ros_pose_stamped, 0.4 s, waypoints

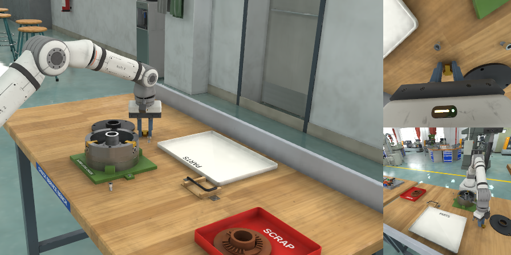R 715 242 15, 7 15 -99, -91 42 0, 24. Camera 98 -1075 580, 49 80 -35, 86 -51 4
pose: {position: {x: 0.7149, y: 0.2423, z: 0.0150}, orientation: {x: -0.538, y: 0.839, z: 0.042, w: 0.070}}
gripper: {position: 0.0238}

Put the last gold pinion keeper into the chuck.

pose: {position: {x: 0.7150, y: 0.2423, z: 0.0154}, orientation: {x: -0.538, y: 0.839, z: 0.042, w: 0.070}}
gripper: {position: 0.0000}
